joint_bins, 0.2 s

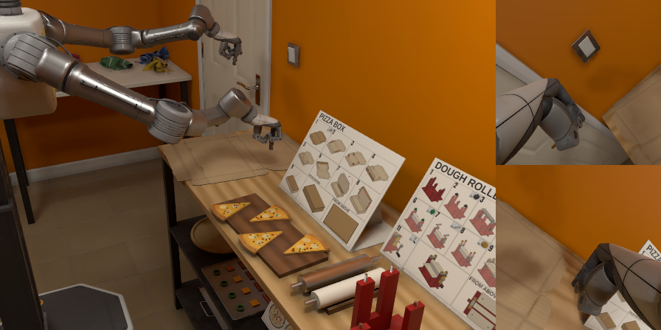R joints 54 35 -66 74 20 -59 70, 820 -204 107, 14 -10 -98, 98 -9 15, 0, tips 23 48 87, 19 50 134, 6 47 80, -11 43 71. L joints 64 38 -46 80 36 -71 41, 851 206 321, 16 7 -99, -98 9 -15, 0, tips 23 -48 87, 19 -51 134, 7 -47 80, -11 -43 71. Torso joints 893. Base. Camera 82 -1601 810, 38 81 -44, 91 -42 0

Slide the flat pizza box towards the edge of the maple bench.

127 123 122 114 124 139 133 0 128 128 128 128 128 128 128 128 128 128 128 128 118 121 123 119 117 143 131 0 128 128 128 128 128 128 128 128 128 128 128 128 127 128 128 128
